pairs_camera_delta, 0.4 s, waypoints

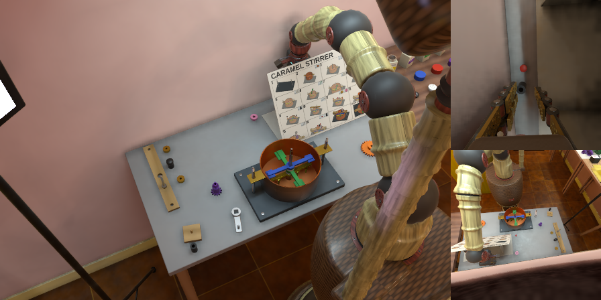R 277 -253 1688, 4 55 83, 40 76 -52, 35. Camera 2067, -7 -61 -79

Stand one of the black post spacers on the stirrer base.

position x=+0 y=+3 z=+6 rotation rx=+1.3 ry=-0.5 rz=+0.3
